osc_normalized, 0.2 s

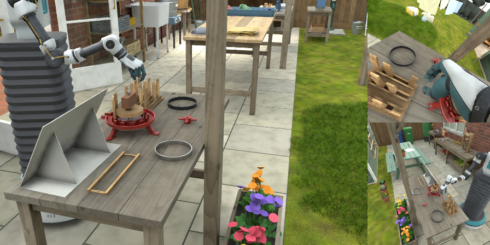R 573 -295 957, 7 21 -98, 95 -33 0, 20, tips 15 29 125, 24 64 126, 6 64 125, -9 40 66, -21 39 60. Base. Camera 705 -2153 1509, 5 92 -40, 100 -6 -1

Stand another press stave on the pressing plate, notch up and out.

[0.143, 0.270, -0.050, 0.075, -0.025, -0.010, 0.59, 0.000, 0.000, 0.000, 0.000, 0.000, 0.000, 0.000, 0.000, 0.000, 0.000, 0.000, 0.000, 0.000, 0.000, 0.000, 0.000, 0.000, 0.000]
